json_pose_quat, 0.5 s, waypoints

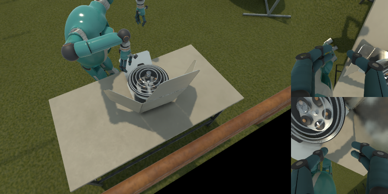R 419 -349 376, -1 -8 -100, -21 -97 8, 53, tips 0 -36 146, 12 35 147, -12 35 146. L 380 216 323, 0 1 -100, 82 -57 0, 33, tips 0 26 145, 12 -24 146, -12 -25 147. Base. Camera 700 -1037 1185, -11 51 -85, 98 22 0
{"right": {"position": [0.419, -0.349, 0.376], "rotation": [0.041, 0.993, -0.108, 0.002], "gripper": 0.053, "thumb": [0.000, -0.036, 0.146], "index": [0.012, 0.035, 0.147], "middle": [-0.012, 0.035, 0.146]}, "left": {"position": [0.380, 0.216, 0.323], "rotation": [0.003, -0.887, -0.461, -0.001], "gripper": 0.033, "thumb": [0.000, 0.026, 0.145], "index": [0.012, -0.024, 0.146], "middle": [-0.012, -0.025, 0.147]}, "base": [0.000, 0.000, 0.000]}

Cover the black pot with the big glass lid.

{"right": {"position": [0.420, -0.348, 0.377], "rotation": [0.036, 0.993, -0.109, 0.006], "gripper": 0.054, "middle": [-0.012, 0.035, 0.147]}, "left": {"position": [0.379, 0.216, 0.323], "rotation": [0.004, -0.887, -0.461, -0.002], "thumb": [0.000, 0.027, 0.145], "middle": [-0.012, -0.024, 0.147]}}
